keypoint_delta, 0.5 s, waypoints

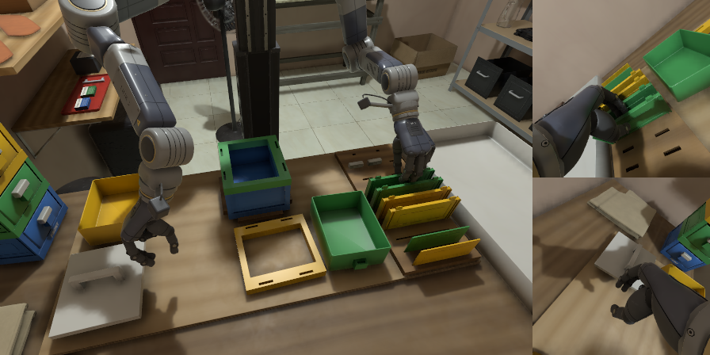R -226 523 313, 24 97 -10, -94 20 -27, 34, tips 15 22 124, 24 71 126, 6 71 126, -10 40 66, -21 39 59. L 336 530 539, 3 98 -17, -20 17 96, 16, tips 15 -31 125, 24 -62 125, 6 -63 125, -10 -40 66, -21 -39 60. Base. Camera 627, -2 70 71, 100 2 0

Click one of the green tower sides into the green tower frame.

R500500500504499501496501499t500500500i500500500m500500500l500500500 L501500498503496484496502516t500490500i500508500m500509500r499500500l501500500 B500500500
